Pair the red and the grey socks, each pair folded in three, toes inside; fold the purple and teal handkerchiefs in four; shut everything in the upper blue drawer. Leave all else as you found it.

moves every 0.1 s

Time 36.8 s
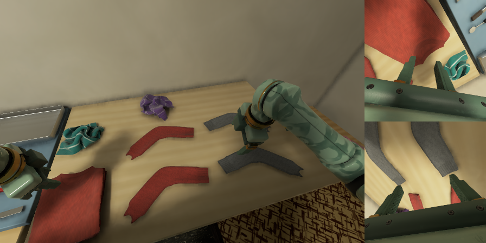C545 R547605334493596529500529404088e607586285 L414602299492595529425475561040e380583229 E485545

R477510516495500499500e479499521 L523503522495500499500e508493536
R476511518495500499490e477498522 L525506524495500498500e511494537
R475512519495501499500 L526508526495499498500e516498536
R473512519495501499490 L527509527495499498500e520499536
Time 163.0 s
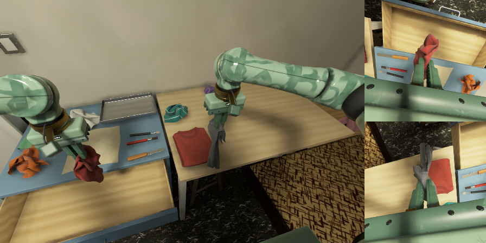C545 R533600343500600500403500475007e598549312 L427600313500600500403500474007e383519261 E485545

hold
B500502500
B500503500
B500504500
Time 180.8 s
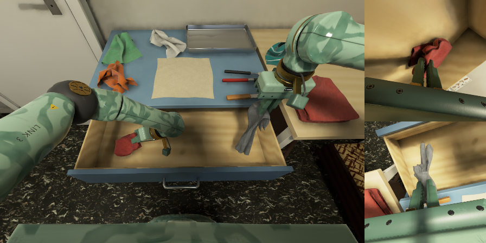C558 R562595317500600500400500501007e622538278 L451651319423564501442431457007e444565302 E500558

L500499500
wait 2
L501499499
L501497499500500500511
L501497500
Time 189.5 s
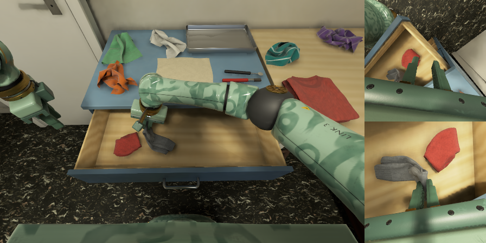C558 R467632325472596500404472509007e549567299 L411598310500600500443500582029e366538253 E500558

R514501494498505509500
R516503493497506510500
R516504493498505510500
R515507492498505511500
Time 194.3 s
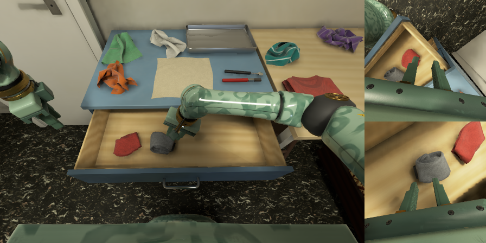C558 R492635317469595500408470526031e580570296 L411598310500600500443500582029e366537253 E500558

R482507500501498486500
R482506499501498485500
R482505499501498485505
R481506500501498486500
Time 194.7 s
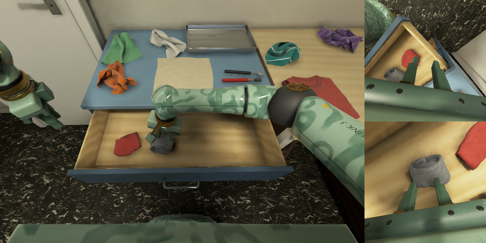C558 R484638317490600500403491523036e560567300 L411598310500600500443500582029e366537253 E500558

R483506500501499487500
R490508499500499492500
R497510499
R500512500
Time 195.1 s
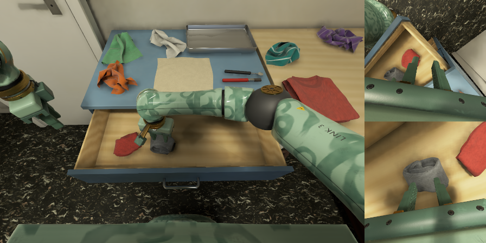C558 R480642317500600499402500522036e547567299 L411598310500600500444500583029e366538253 E500558

R500513500
R500512499
R500512499
R501512500
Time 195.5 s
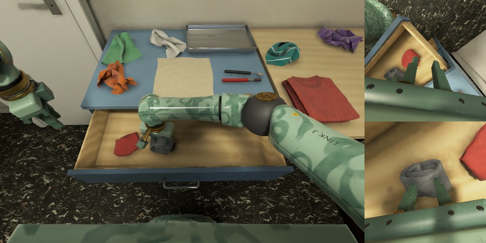C558 R480648317500600499402500522036e546570297 L411598310500600500443500583029e366538253 E500558

R501512500
R500512500
R500511500501500500500
R500507499
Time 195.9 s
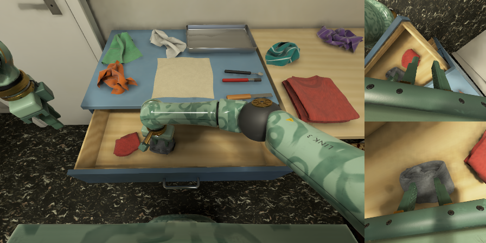C558 R480653317500600500402500522036e544573295 L411598310500600500443500582029e366538253 E500558

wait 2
R500500500
hold
R500501500
R500502500
R500503500
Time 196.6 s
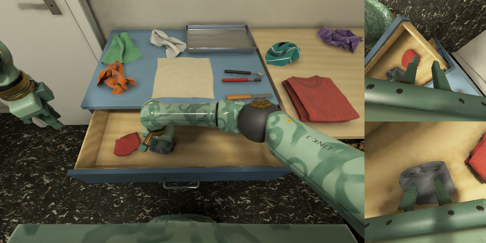C558 R480653317500600500402500522036e544574295 L411598310500600500443500582029e366538253 E500558

R500503500
R500504500
R501504500
R501504499
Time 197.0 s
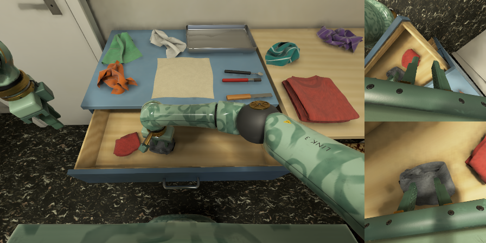C558 R480654317500600500402500522036e543574295 L411598310500600500443500582029e366538254 E500558

hold
hold
hold
R501494500
R502484500
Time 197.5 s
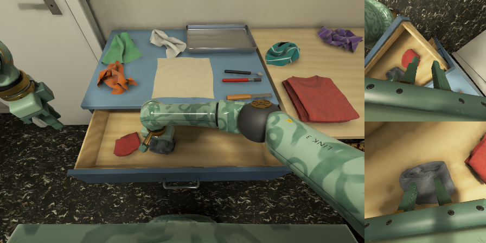C558 R480652317500600500402500522036e544574295 L411598310500600500444500583029e366538253 E500558

R503478500
R502476499
R502476500
R504477500
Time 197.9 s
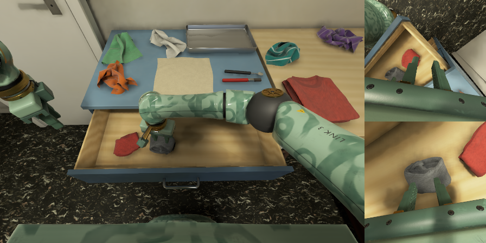C558 R481642317500600501402500522036e548569298 L411598310500600500443500583029e366537253 E500558

R514477501499496500500
R524477502499492500500
R529478501500490500500
R530477501500490500500
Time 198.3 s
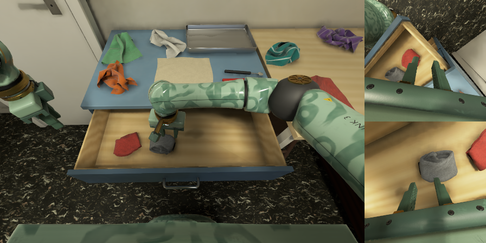C558 R491632317499600501401499510036e559563302 L411598310500600500443500582029e366537253 E500558

R530477502499490499500
R530478502499490499500
R530477502500489500500
R530477502500490500500
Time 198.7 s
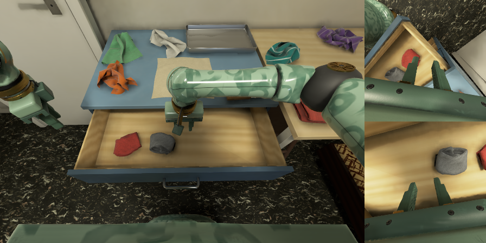C558 R504622318499600501400499495036e573557303 L411598310500600500443500583029e366538253 E500558

R530478502499490499500
R528479502499490499500
R518487501
R506495500
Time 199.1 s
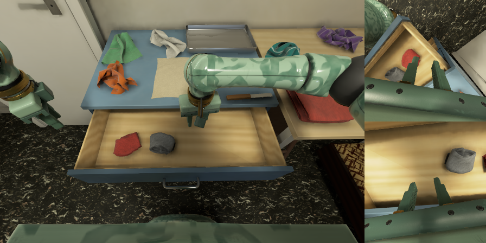C558 R514615319500600500401500484036e583551302 L411598310500600500443500582029e366538253 E500558

hold
R499500499500499500500
R500500499
hold
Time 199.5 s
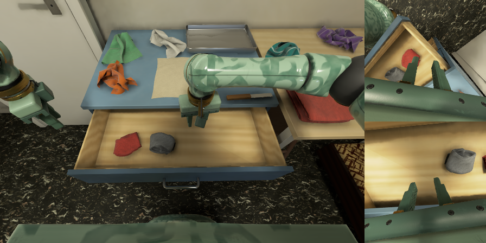C558 R514615319500600500401500483036e583551302 L411598310500600500443500583029e366538253 E500558

R502499500
R510495498500497500500 L503499500500499500500
R519491496500492500500 L506497501500497500500
R527488495500490500500 L508495502500496501500
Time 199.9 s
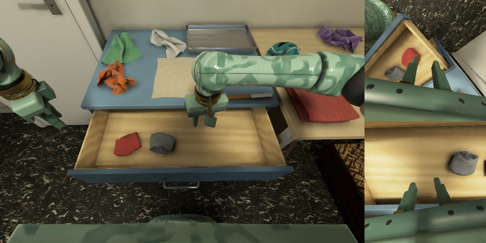C558 R519612318500600500403500476036e588550301 L412597310500600500441500581029e366537254 E500558

R531487494500488500500 L508495503500496501500
R534486494500487500500 L508495503500496500500
R536484493499486500500 L509495502500495500500
R538483493499485499500 L510495502500495500500
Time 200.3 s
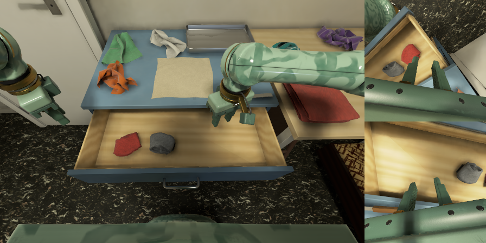C558 R535606315500600500410500457036e602546295 L416595312500600500436500576029e368537258 E500558

R539483493500485499500 L511495503500495500500
R539483493500485500500 L510494504500495500500
R540483493499484500500 L510494503500495500500
R539483493499485500500 L511495503500495500500
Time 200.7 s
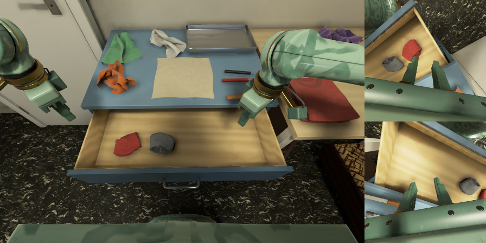C558 R552599312499600500422500437036e616542284 L421593313500600500430500571029e370536262 E500558

R537483493500486499500 L510495503500495500500
R535485494500486499500 L509495502500496500500
R532486494499487500500 L508496502500496500500
R528487495499489500500 L507496502500497500500
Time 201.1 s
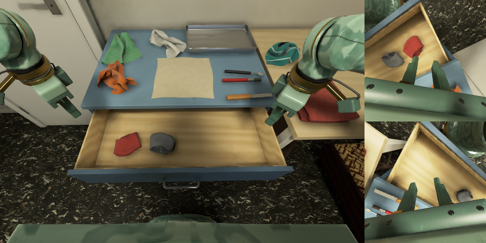C558 R566592310499600500437500423036e627539272 L425591315500600500425500567029e371535266 E500558

R523490496500491499500 L506497502500497500500
R513494497 L503498501
R504498499500499500500 L501499500
hold
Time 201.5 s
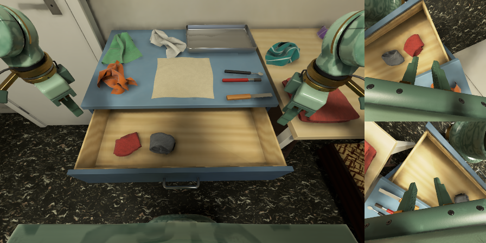C558 R571590309500600500442500419036e630538267 L426590315500600500424500565029e372535267 E500558

hold
hold
B500497500
B500491500
B501485500
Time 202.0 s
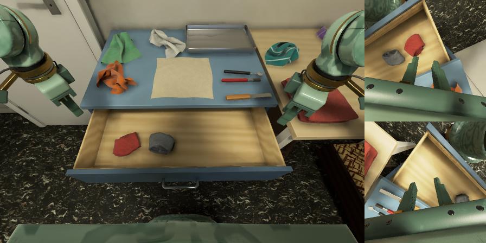C558 R571590309500600500442500419036e631538267 L426590315500600500424500565029e373535267 E500558

R502500499 B501479500
B501473499
B502468499
B502463500
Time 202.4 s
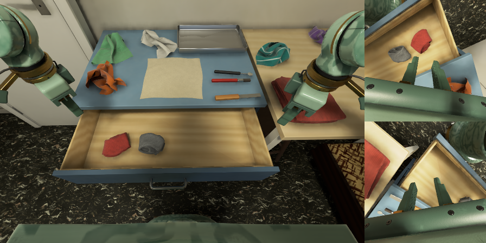C558 R571590309500600500442500419036e630538267 L426590315500600500424500565029e372535268 E500558

B502457500
B502452499
B502448499
B503444499
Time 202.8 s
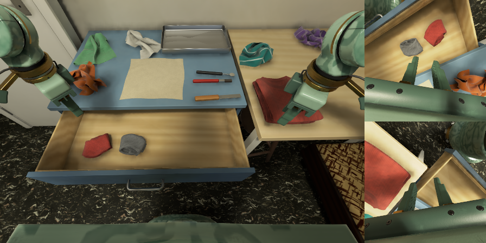C558 R571590309500600500442500419036e630538267 L426590315500600500424500565029e372535267 E500558

B503441499
B503439499
B503437499
B503434500
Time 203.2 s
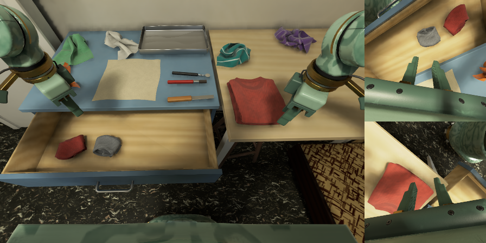C558 R571590309500600500442500419036e630538267 L426590315500600500424500565029e372535267 E500558

B503433499
B503433499
B503433499
B503435499
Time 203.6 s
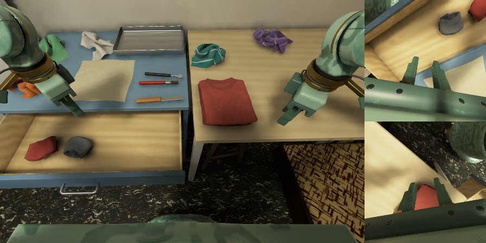C558 R571590309500600500442500419036e630538266 L426590315500600500424500565029e372535267 E500558

B503436499
B503438499
B503441499
B503443499
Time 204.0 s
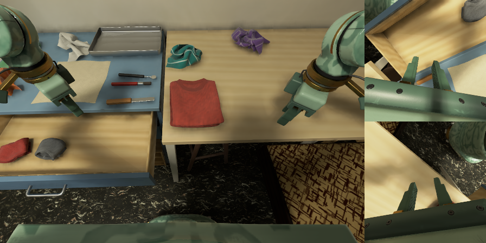C558 R571590309500600500442500419036e630538266 L426590315500600500424500565029e372535267 E500558

B502447500
B502452500
B502456499
B502460499
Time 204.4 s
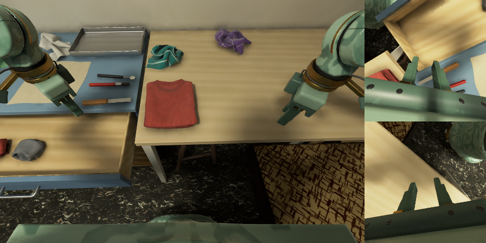C558 R571590309500600500442500419036e630538266 L426590315500600500424500565029e372535267 E500558

B502466499
B501472500
B501477500
B501483500
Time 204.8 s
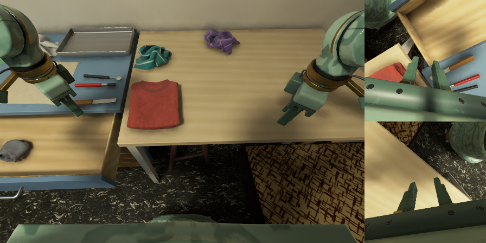C558 R571590309500600500442500419036e630538267 L426590315500600500424500565029e372535267 E500558

B500490500
hold
B502499499
B505498497
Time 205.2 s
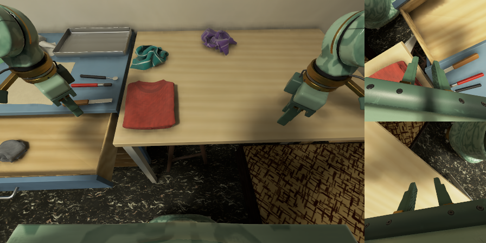C557 R571590309500600500442500419036e630538267 L426590315500600500424500565029e373535268 E500558

B507496494
B510495492
B513493491
B515491489
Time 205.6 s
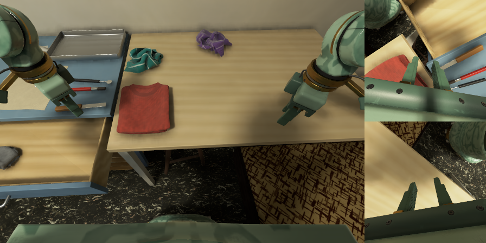C558 R571590309500600500442500419036e630538267 L426590315500600500424500565029e372535268 E500558

B518490487
B520489485
B522488484
B523487483
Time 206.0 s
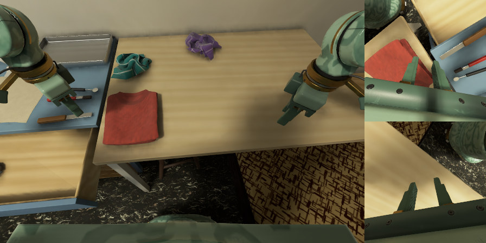C558 R571590309500600500442500419036e630538267 L426590315500600500424500565029e372535267 E500558

B524486482
B525485482
B526485481
B527485481
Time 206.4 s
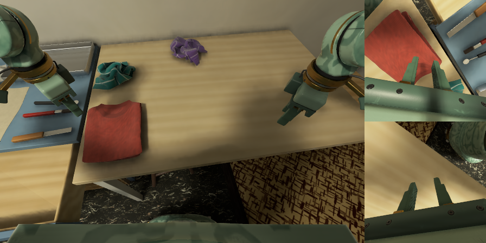C558 R571590309500600500442500419036e630538267 L426590315500600500424500565029e372535267 E500558

B526486481
B525486481
B524486482
B523487483
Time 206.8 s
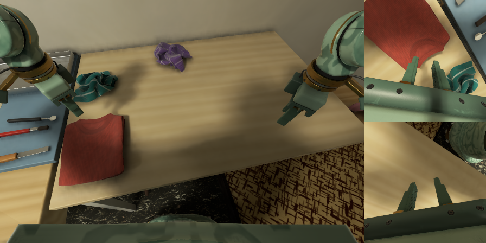C558 R571590309500600500442500419036e630538266 L426590315500600500424500565029e372535267 E500558

B522488484
B520489486
B518490487
B515491489
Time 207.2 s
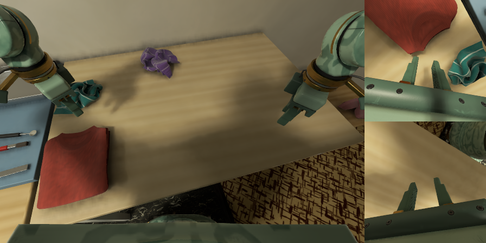C558 R571590309500600500442500419036e630538266 L426590315500600499424500565029e372535267 E500558

B512493491
B510494493
B507496495
B504498497
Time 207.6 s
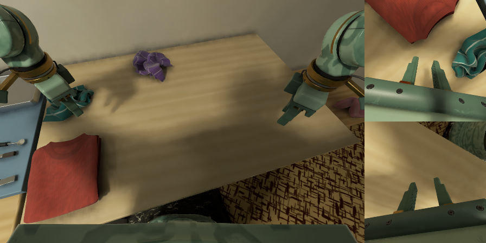C558 R571590309500600500442500419036e630538266 L426590315500600499424500565029e372535267 E500558

hold
hold
E500499
E500487
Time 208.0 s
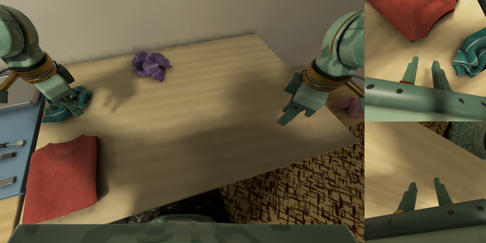C558 R571590309500600500442500419036e630538267 L426590315500600500424500565029e372535267 E500558

E500464
E500442
E500438
E500454
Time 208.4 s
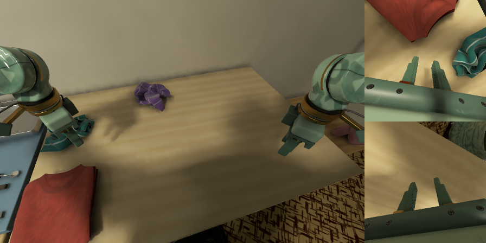C546 R571594306500600500441500419036e630542264 L426594313500600500424500565029e372539265 E500547

hold
hold
hold
hold
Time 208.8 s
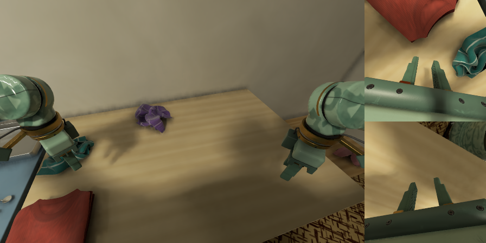C541 R571596305500600500441500419036e630544263 L426596312500600500424500565029e372540264 E500542

hold
hold
L507500508501499499500
L515502518503499498500
L519503524504498498500
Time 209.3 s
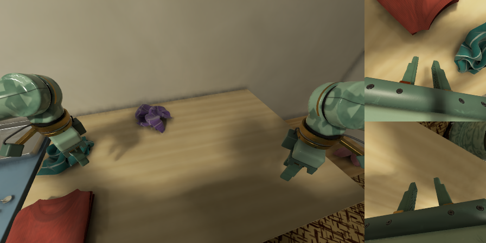C541 R571596305500600500441500419036e630544263 L430597317501600502423500564029e374541267 E500542

L521502526504498497500
L524502529505498496500
L526503531506497496500
L528503533506497496500
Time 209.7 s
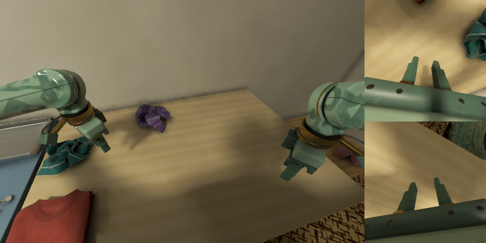C541 R571596305500600500441500419036e630544263 L441598330506599509421500561029e381543277 E500542

L529503535506497496500
L529503536507497496500
L529503536507497496500
L529503536507497496500
